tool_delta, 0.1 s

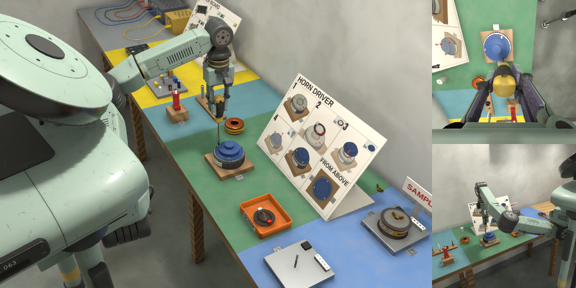R 9 693 1075, 0 100 0, -93 0 -38, 31. Base. Camera 924, 0 62 79, 100 0 0

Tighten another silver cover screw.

R498500502499500559470 B500500500
